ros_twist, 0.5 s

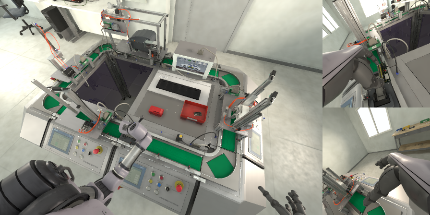R 442 -377 299, 77 37 -51, 45 -89 3, 96, tips 15 -12 123, 26 105 124, 5 106 125, -16 106 122, -40 102 103. L 327 388 119, 22 15 -97, 32 -94 -7, 30, tips 15 -15 124, 23 -75 125, 5 -45 63, -12 -43 56, -28 -40 51. Base. Head 36 60. Camera 214 39 885, 41 29 -87, 59 -81 0

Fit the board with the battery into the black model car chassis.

right_twist: {linear: {x: 0.000, y: 0.000, z: 0.000}, angular: {x: 0.00, y: 0.00, z: 0.00}}
right_gripper: {position: 0.096}
right_thumb: {thumb_x: 0.000, thumb_y: 0.000, thumb_z: 0.000}
right_index: {index_x: 0.000, index_y: 0.000, index_z: 0.000}
right_middle: {middle_x: 0.000, middle_y: 0.000, middle_z: 0.000}
right_ring: {ring_x: 0.000, ring_y: 0.000, ring_z: 0.000}
right_little: {little_x: 0.000, little_y: 0.000, little_z: 0.000}
left_twist: {linear: {x: -0.075, y: -0.020, z: -0.041}, angular: {x: -0.23, y: 0.34, z: 0.16}}
left_gripper: {position: 0.015}
left_thumb: {thumb_x: 0.000, thumb_y: 0.000, thumb_z: 0.000}
left_index: {index_x: 0.000, index_y: 0.000, index_z: 0.000}
left_middle: {middle_x: 0.000, middle_y: 0.000, middle_z: 0.000}
left_ring: {ring_x: 0.000, ring_y: 0.000, ring_z: 0.000}
left_little: {little_x: 0.000, little_y: 0.000, little_z: 0.000}
cmd_vel: {linear: {x: 0.000, y: -0.001}, angular: {z: 0.001}}
head: {pan: 0.00, tilt: 0.00}
